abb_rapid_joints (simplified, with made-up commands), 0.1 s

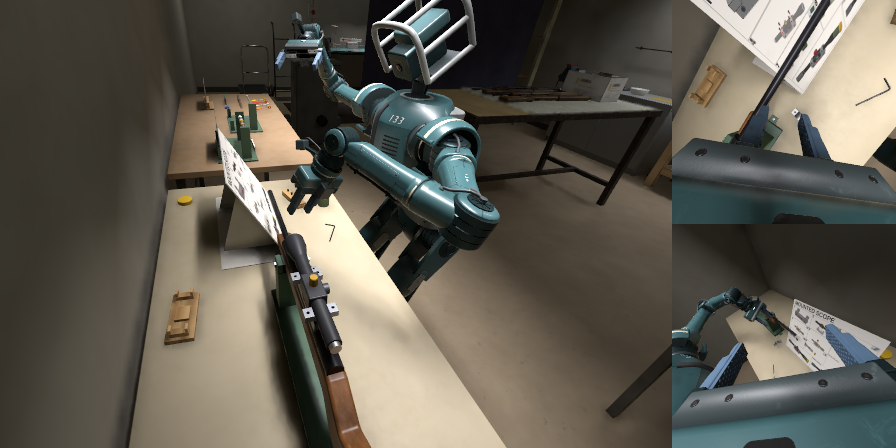R joints 75 84 -25 121 -47 65 -5, 343 -219 472, 46 81 -36, 85 -52 -8, 110. L joints 86 64 -72 125 -95 79 -11, 435 198 207, 36 -26 -89, -90 -34 -27, 42. Torso joints 334. Base. Camera 611 880 629, -31 -77 -55, -94 33 7
T_ROB_R: MoveAbsJ [75.2,84.3,-24.5,121.3,-46.6,64.7,-4.7], v10, fine, tool0;
T_ROB_R: g_MoveTo 110.0;
T_ROB_L: MoveAbsJ [85.7,64.0,-71.8,125.1,-94.7,78.7,-10.8], v10, fine, tool0;
T_ROB_L: g_MoveTo 41.8;
Set_torso [334.3];
Set_base [0.0,0.0,0.0];

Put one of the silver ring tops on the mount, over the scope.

T_ROB_R: MoveAbsJ [75.7,83.7,-24.4,120.9,-46.9,65.2,-4.2], v30, fine, tool0;
T_ROB_L: MoveAbsJ [86.7,57.0,-75.6,128.1,-99.5,78.2,5.0], v400, fine, tool0;
Set_torso [332.2];
Set_base [-0.3,0.0,0.0];
